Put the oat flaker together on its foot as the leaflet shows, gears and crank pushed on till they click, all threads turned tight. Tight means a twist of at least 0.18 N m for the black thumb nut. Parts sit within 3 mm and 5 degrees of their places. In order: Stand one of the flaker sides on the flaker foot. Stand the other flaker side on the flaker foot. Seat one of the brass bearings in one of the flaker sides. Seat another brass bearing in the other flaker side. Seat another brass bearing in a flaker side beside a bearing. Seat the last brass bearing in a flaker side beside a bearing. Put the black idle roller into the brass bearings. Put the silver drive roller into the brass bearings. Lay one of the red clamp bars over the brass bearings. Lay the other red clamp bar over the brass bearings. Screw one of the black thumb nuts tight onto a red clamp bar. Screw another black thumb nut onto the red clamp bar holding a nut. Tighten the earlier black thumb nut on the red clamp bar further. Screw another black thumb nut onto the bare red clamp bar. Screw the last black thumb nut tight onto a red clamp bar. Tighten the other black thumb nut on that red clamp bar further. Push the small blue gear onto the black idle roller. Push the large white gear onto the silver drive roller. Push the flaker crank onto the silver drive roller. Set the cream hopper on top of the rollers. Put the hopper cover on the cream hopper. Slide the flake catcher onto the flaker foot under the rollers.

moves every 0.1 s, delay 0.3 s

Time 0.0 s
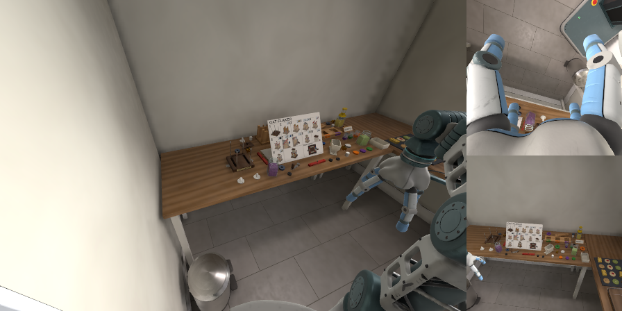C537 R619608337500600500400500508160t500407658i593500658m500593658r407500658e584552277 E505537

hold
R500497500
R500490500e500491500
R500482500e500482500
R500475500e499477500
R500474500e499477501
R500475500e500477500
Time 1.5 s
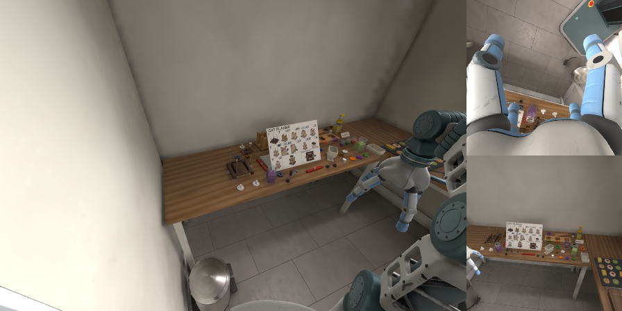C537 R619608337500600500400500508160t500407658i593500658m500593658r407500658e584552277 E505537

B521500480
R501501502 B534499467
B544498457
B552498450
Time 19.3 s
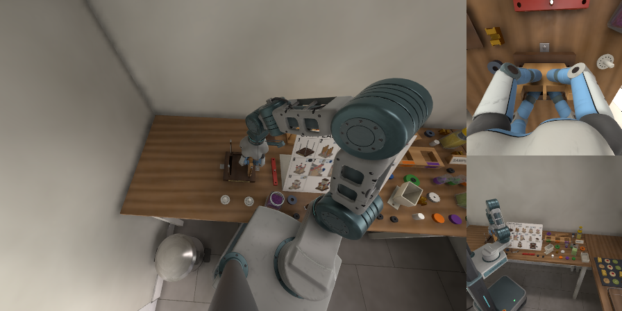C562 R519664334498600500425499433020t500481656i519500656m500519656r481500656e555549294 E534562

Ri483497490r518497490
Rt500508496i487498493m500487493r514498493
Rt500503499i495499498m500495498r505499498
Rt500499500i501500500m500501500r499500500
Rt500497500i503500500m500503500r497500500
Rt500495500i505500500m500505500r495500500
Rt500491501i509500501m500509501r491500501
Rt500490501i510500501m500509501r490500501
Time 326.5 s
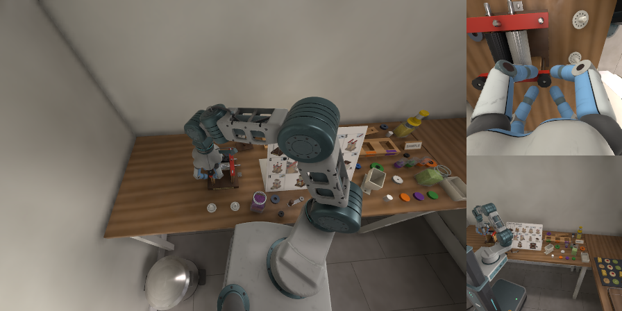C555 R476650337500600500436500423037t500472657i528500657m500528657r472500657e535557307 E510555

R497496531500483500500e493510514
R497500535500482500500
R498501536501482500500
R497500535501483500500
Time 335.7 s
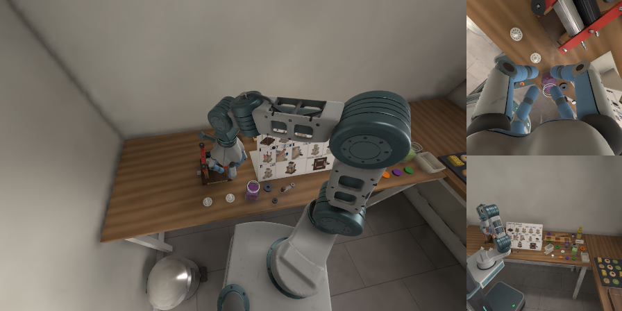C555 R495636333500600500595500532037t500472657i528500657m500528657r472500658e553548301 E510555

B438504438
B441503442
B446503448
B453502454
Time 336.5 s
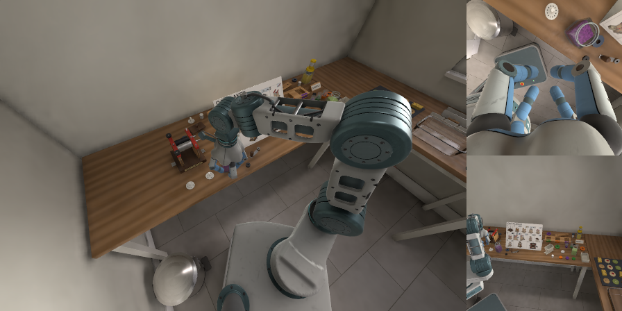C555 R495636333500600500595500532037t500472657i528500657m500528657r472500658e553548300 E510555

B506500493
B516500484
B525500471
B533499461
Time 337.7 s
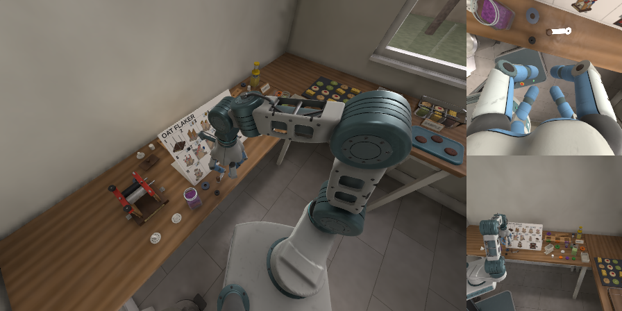C555 R495636333500600500595500532037t500472657i528500657m500528657r472500658e552548295 E510555

B565495434
B562496438
B558496441
B552497446
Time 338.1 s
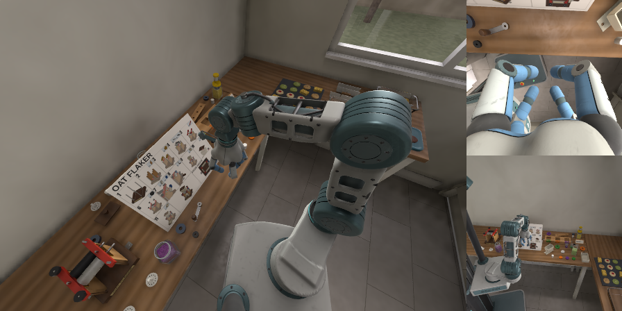C555 R495636333500600500595500532037t500472657i528500657m500528657r472500658e552548294 E510555

B546497454
B539498462
B531498470
B522499479
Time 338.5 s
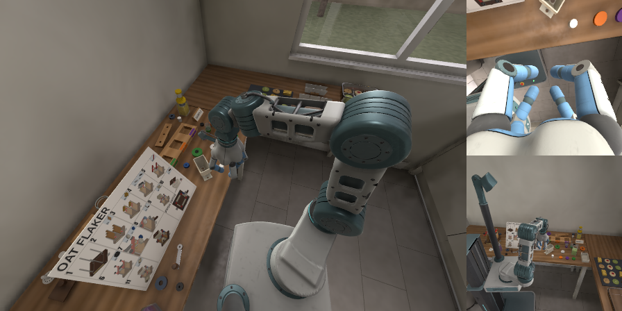C555 R495636333500600500595500532037t500472657i528500657m500528657r472500658e553548295 E510555

R499500498 B512499488
B504499497
B501499503
B502499509
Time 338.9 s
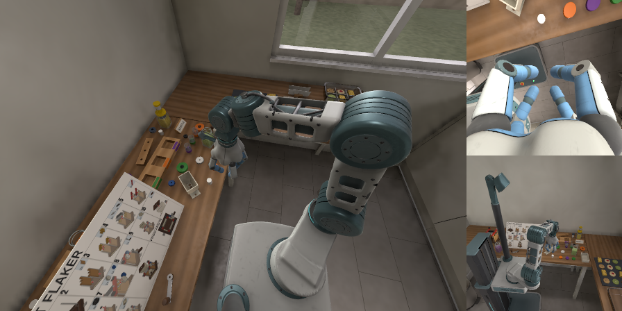C555 R495636333500600500595500532037t500472657i528500657m500528657r472500658e554548297 E510555

B504499516
B506499525
B507499533
R499500500 B508499539
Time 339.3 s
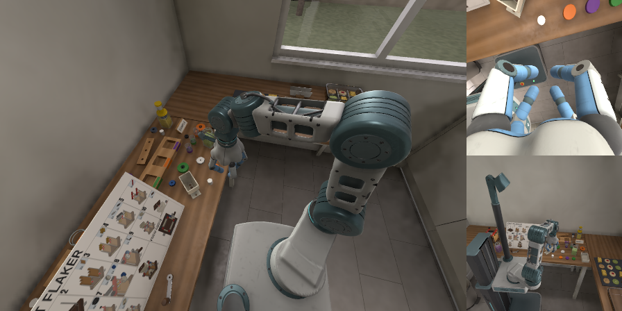C555 R495636333500600500595500532037t500472657i528500657m500528657r472500658e554548298 E510555

B509499544
B511499551
B513500558
B514500564
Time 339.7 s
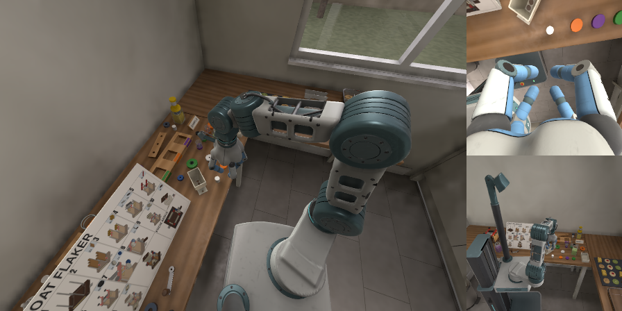C555 R495636333500600500595500532037t500472657i528500657m500528657r472500658e555548297 E510555

R499500499 B514500569
B515500573
R500499499500499500500 B516500577
R500500501 B517501581
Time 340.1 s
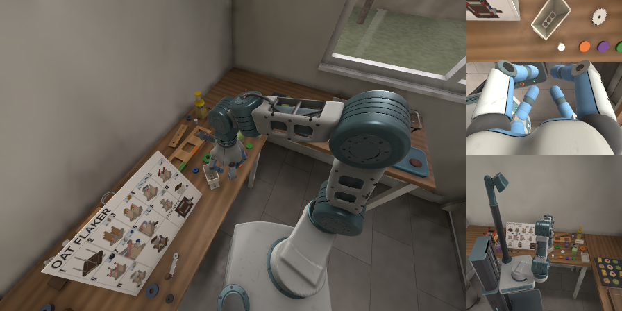C555 R495636333500600500595500532037t500472657i528500657m500528657r472500658e555548297 E510555

B518501585
B519501587
B519501588
B519501590
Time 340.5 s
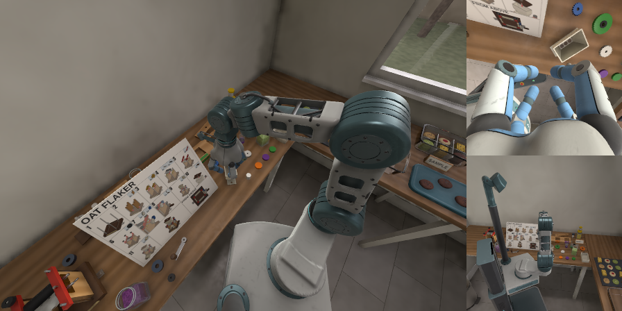C555 R495636333500600500595500532037t500472657i528500657m500528657r472500658e555548297 E510555

B519501590
B519502590
B519502589
B519502587
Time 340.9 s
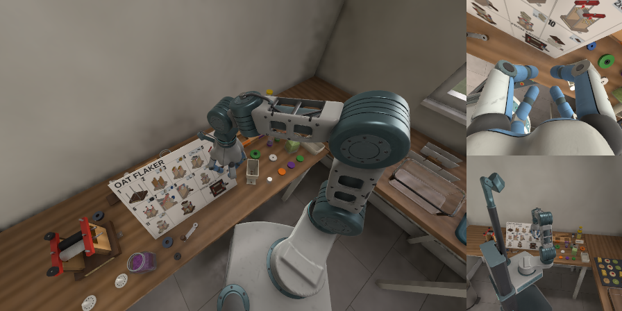C555 R495636333500600500595500532037t500472657i528500657m500528657r472500658e555548297 E510555

B518502584
B517502581
B517502576
B516501572
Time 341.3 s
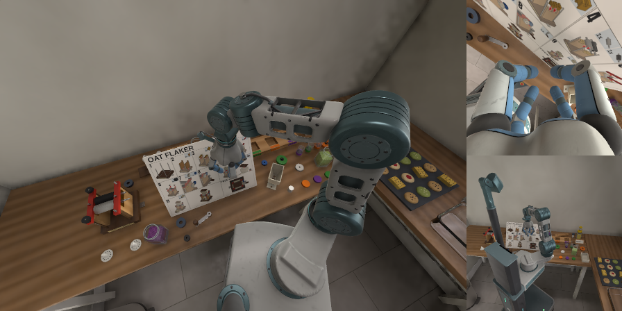C555 R495636333500600500595500532037t500472657i528500657m500528657r472500658e555548297 E510555

B515501568
B514501564
B513501558
B512501552
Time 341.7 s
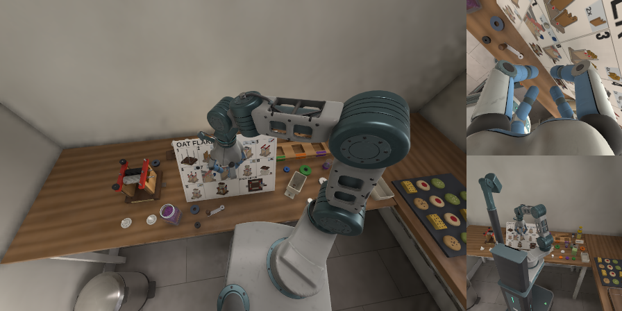C555 R495636333500600500595500532037t500472657i528500657m500528657r472500658e555548297 E510555

B511501546
R501500500 B509501540
B507501533
B506501526
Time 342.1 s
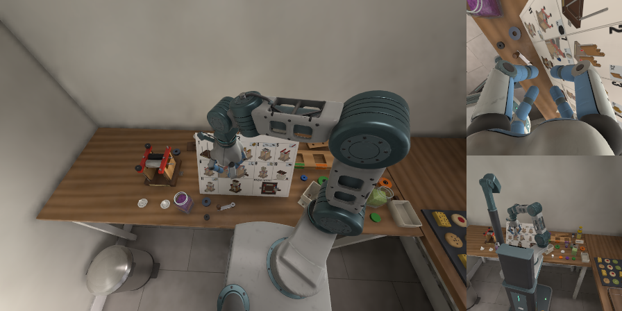C555 R495636333500600500595500532037t500472657i528500657m500528657r472500658e555548297 E510555

B505501518
B503501512
R501499500500501500500
hold
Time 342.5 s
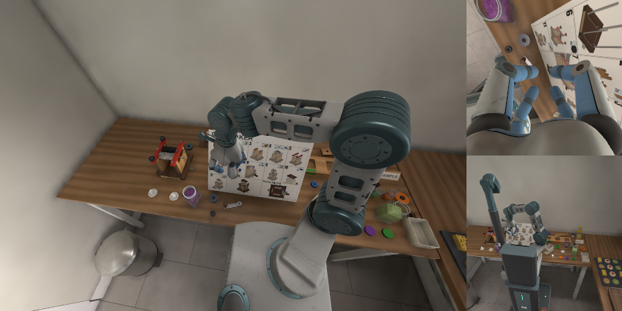C555 R495636333500600500595500532037t500472657i528500657m500528657r472500658e554548298 E510555

hold
hold
hold
R500495500 B500500500
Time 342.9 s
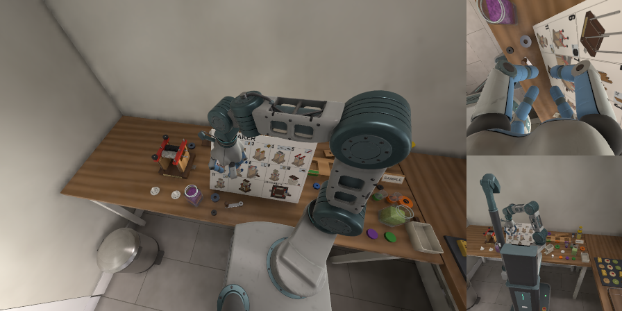C555 R495636333500600500595500532037t500472657i528500657m500528657r472500658e554548298 E510555

R500490500
R499486498500499500500
R497487495500496500500
R493498488500491500500
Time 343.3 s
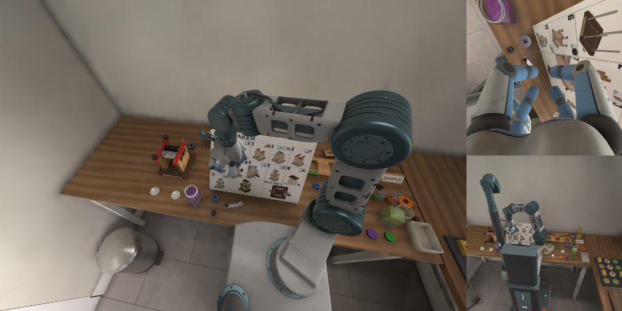C555 R495635333500600500595500532037t500472657i528500657m500528657r472500658e554548298 E510555

R489512482500487500500
R486525478500484500500
R486533477500482500500
R486537477499480500500
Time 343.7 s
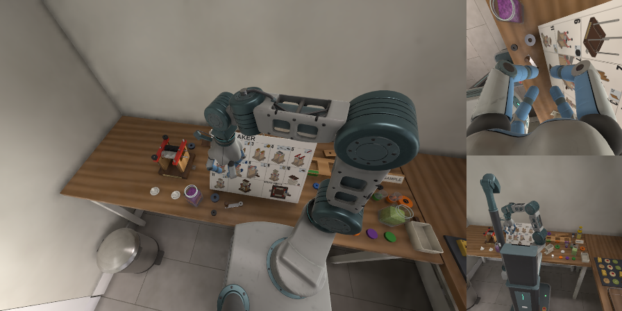C555 R493632329500600500592500540037t500472657i528500657m500528657r472500658e555548297 E510555

R487539478499480500500
R487540479500481500500
R487540479500481501500
R487539479500480501500
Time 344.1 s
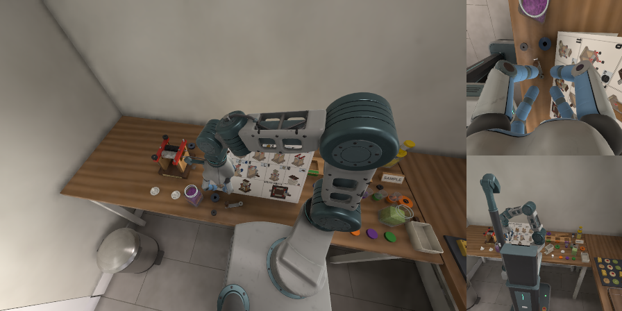C555 R487647320500600500577500563037t500472657i528500657m500528657r472500658e548549297 E510555

R488539479500481501500
R489539482500484501500
R492537486500488501500
R495528493500493501500
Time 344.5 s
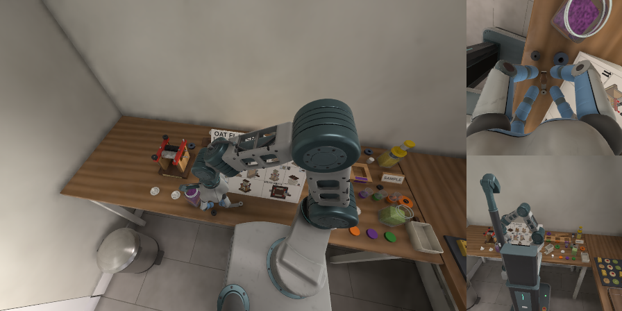C555 R481664311500600500556500583037t500472657i528500657m500528657r472500658e537553298 E510555

R498518497500497500500
R500509499
hold
hold
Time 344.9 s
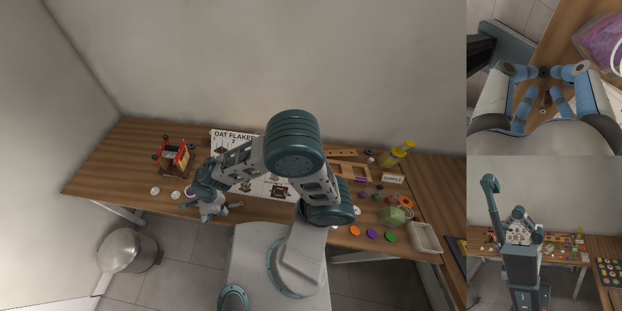C555 R479678306500600500543500590037t500472657i528500657m500528657r472500658e526558298 E510555

hold
R500503500
R500507500
R500511500e495507500
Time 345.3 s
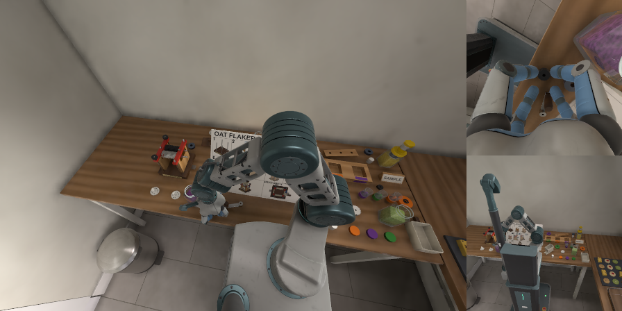C555 R478679305500600500542500591037t500472657i528500657m500528657r472500658e524559298 E510555

R500514500e494509500
R501512500
R501509500
hold
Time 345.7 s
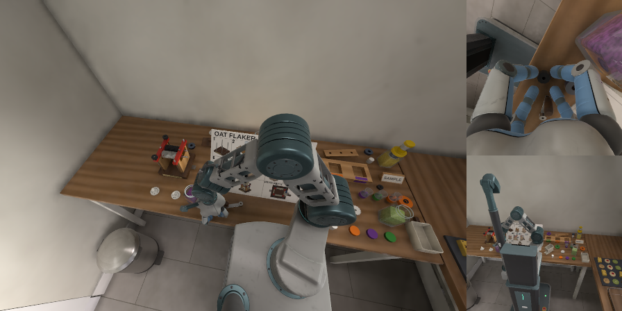C555 R478683305500600500543500591037t500472657i528500657m500528657r472500658e523561298 E510555

hold
hold
R500500500t500510500i490500500m500490500r505500500
hold
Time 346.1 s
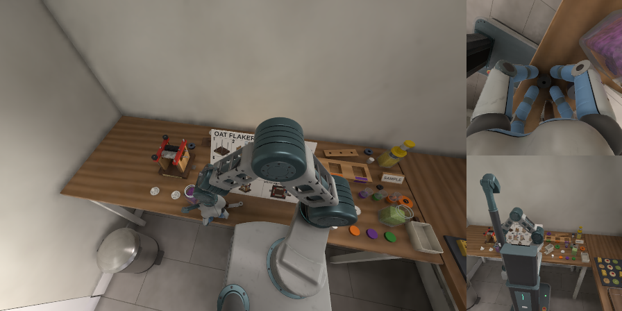C555 R479686305500600500542500591037t500472657i528500657m500528657r472500658e521563299 E510555

Rt500505500i495500500m500495500r506500500
Rt500502500i496500500m500496500r506500500
Rt500499500i500500499m500500499r506500500
Rt500505498i493500497m500493497r505500497
Rt500508496i488500494m500487494r509500494
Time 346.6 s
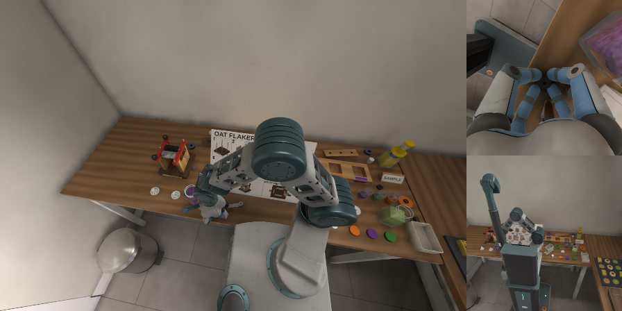C555 R479686305500600500542500591022t500480658i520500658m500521658r476500658e521563299 E510555

Rt500511495i484500493m500484493r512500493
Rt500509496
Ri486500493
hold
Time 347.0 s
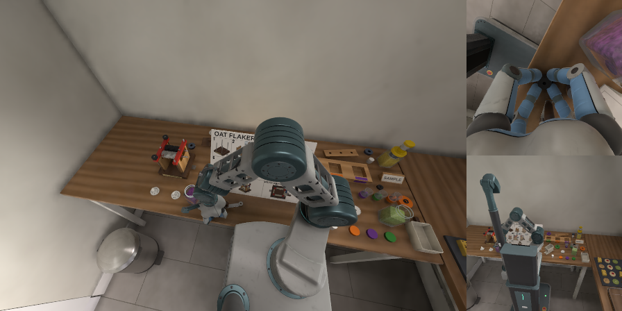C555 R479686305500600500542500591020t500481657i519500657m500520657r480500657e521563299 E510555

hold
R500496500
R500490500500499500500
R500480500500497500500
R500469500500494500500
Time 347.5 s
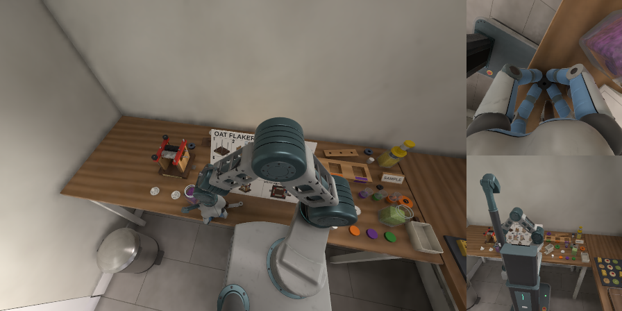C555 R479686305500600500542500591019t500482657i519500657m500519657r481500656e521563299 E510555

R500458500500490500500t500510495i485500492m500484492r512500494
R500451500500487500500
R499449501500484500500t500511495i483500491m500482491r514500493
R498451504500483500500t500512494i481500490m500480489r516500492
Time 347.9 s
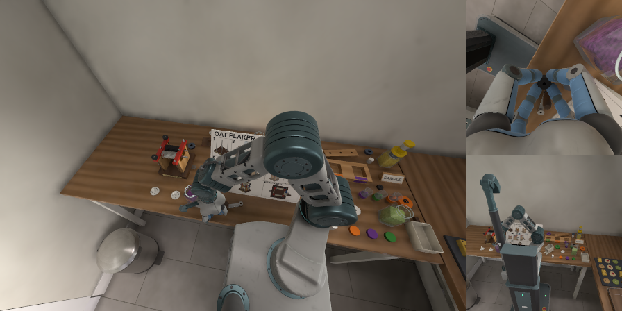C555 R479676305500600500536500593019t500482657i519500657m500519657r481500656e526559298 E510555

R493461514499483500500t500513494i480500489m500479489r517500491
R487473526499483500500
R480486538500483499500
R476495545501483500500
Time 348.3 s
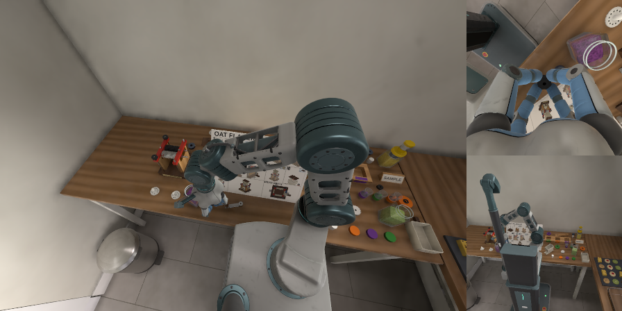C555 R478655307499600500514500599018t500482656i518500657m500519657r481500656e538551297 E510555

R475498549501483500500
R476497550500483500500
R476495549500483501500
R475494548501483501500
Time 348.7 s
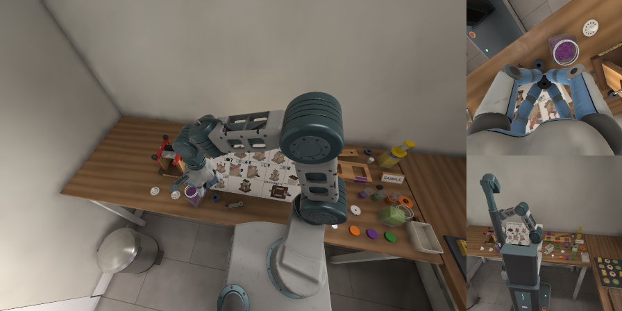C555 R469649323499600499489501599018t500482657i518500657m500519657r481500656e533552302 E510555

R476494548501483501500e475520525
R475494548501483501500
R476494549501483501500
R475493549501484501500
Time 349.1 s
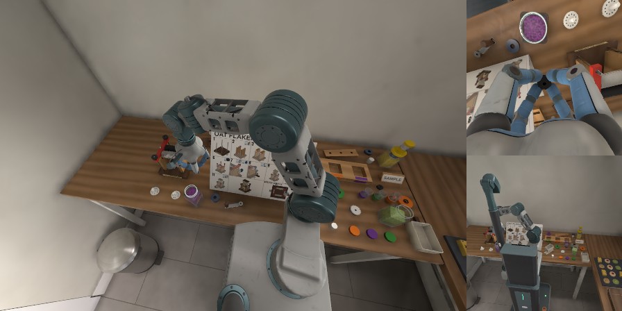C555 R459647344499600499464501593018t500482657i518500657m500519657r481500656e522558313 E510555

R475494548501484501500
R476495547501484501500
R480500540501486500500
R485504530501489500500
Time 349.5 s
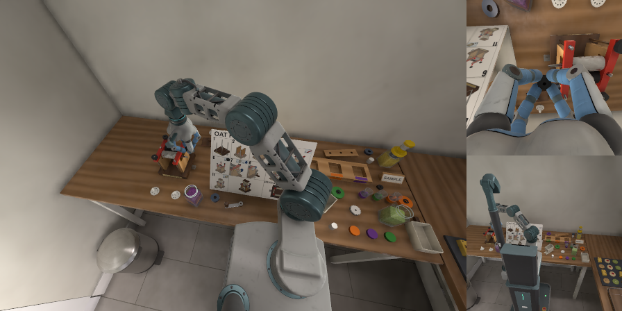C555 R448644365498600498442500582018t500482657i518500657m500519657r481500656e510567325 E510555

R491507518501494501500r516500492
R496507508t500511495i483500491m500482491r513500494
R499504502t500509496i485499492m500484492r511500495
R500501501i486499493r510499496
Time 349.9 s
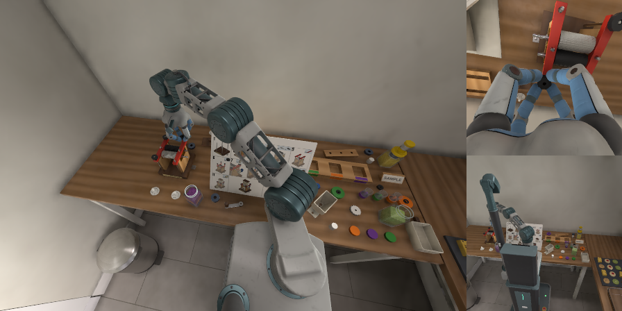C555 R441645380498600498428500569018t500482657i518500657m500519657r481500656e498578335 E510555

R500500501501500500500t500509496m500485493
Rm500485492
hold
R500500499
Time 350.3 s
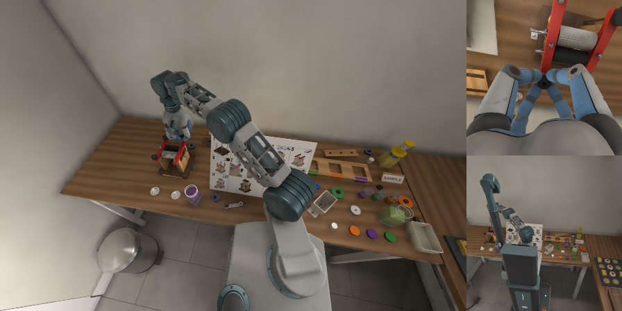C555 R440646382498600499427499569019t500482657i518500657m500519657r480500657e496580336 E510555

R499502499501500499500
R499504499
R499505499501500499500
R500505500
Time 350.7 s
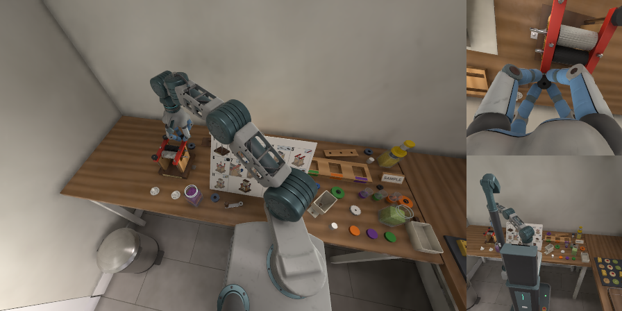C555 R440646382498600499427499568019t500482657i518500657m500519657r480500657e496580336 E510555

R500504500
R500504499i486499493r510499495
Ri486499493r510499495
Ri486499493r510499495
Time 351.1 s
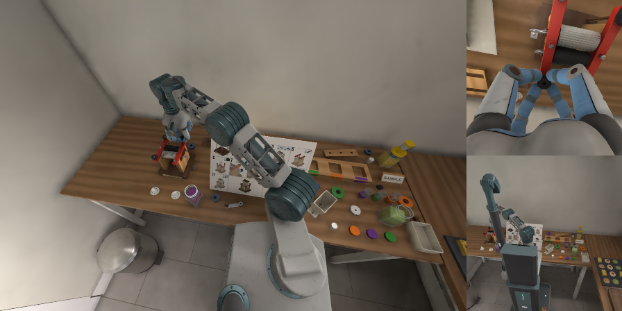C555 R440649381499600500427499569019t500482657i518500657m500519657r480500657e495581335 E510555

Ri486499493r510499495
hold
R500500500500497500500e501505501
R500500500500480500500
R500500500501461500500
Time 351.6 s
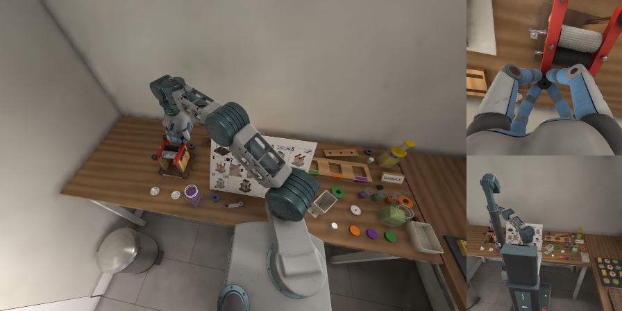C555 R440649381499600500427499569019t500482657i518500657m500519657r480500657e495582335 E510555

R500500500501451500500t500510495i485499492m500484492r511499495
R500499500500450500500t500511495i483499491m500482491r513499494
R500500500500450499500t500513493i481499489m500480489r515499492
R499500500501449499500i480499489m500479489r516499492
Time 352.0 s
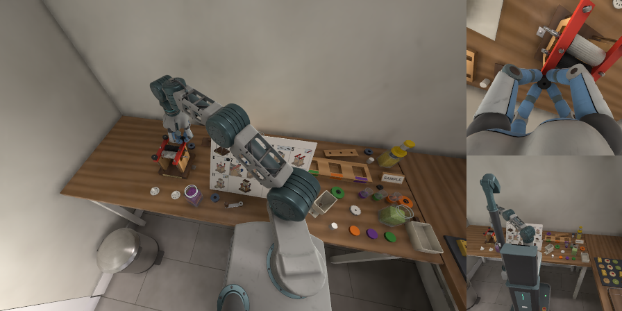C555 R440649381499600501407499536019t500482657i518500657m500519657r480500657e496583335 E510555

R500499499501449500500i480499489r516499492e500505501
R499499500501450500500i480499489r516499492
R499500500501450500500
R499500499501450500500
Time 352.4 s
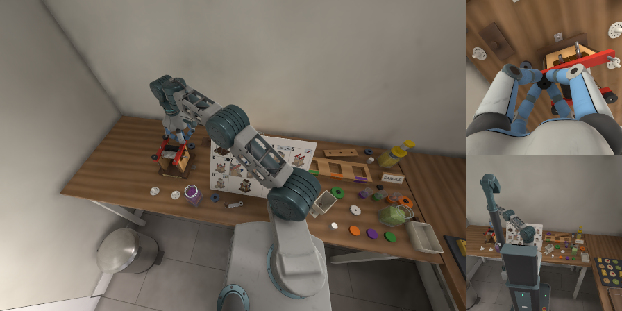C555 R440649381499600500407500463018t500482656i518500657m500519657r481500656e496584335 E510555

R500500499500449500500
R499500499500449499500
R499500499501450499500
R500500499501450500500e501505500
